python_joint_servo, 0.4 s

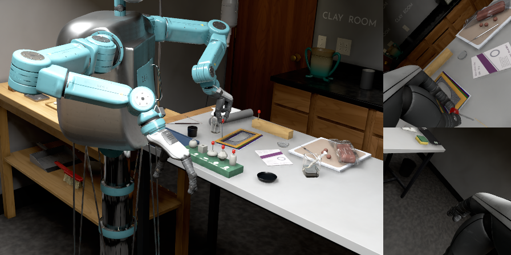R joints 77 108 -92 127 53 -52 58, 323 -504 222, 0 1 -100, 91 -42 0, 96, tips 15 -12 123, 21 106 124, 4 106 125. L joints 87 33 -113 126 55 -105 152, 358 197 155, 0 0 -100, -57 -82 0, 2, tips 15 -33 125, 16 -57 126, 6 -44 72. Torso joints 570. Base. Camera 571 -1697 829, -16 92 -35, 98 19 4
right.servo_j([1.351, 1.890, -1.598, 2.212, 0.931, -0.911, 1.017])
right.gripper.move(0.096)
right.move_thumb(0.015, -0.012, 0.123)
right.move_index(0.021, 0.106, 0.124)
right.move_middle(0.004, 0.106, 0.125)
left.servo_j([1.515, 0.580, -1.966, 2.204, 0.962, -1.838, 2.651])
left.gripper.move(0.002)
left.move_thumb(0.015, -0.033, 0.125)
left.move_index(0.016, -0.057, 0.126)
left.move_middle(0.006, -0.044, 0.072)
torso.move(0.570)
base.move(0.000, 0.000, 0.000)

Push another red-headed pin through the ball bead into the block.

right.servo_j([1.352, 1.914, -1.599, 2.235, 0.927, -0.907, 1.019])
left.servo_j([1.516, 0.588, -1.967, 2.230, 0.959, -1.849, 2.668])
left.gripper.move(0.000)
left.move_thumb(0.015, -0.036, 0.124)
left.move_index(0.016, -0.054, 0.125)
base.move(-0.017, 0.003, -0.020)
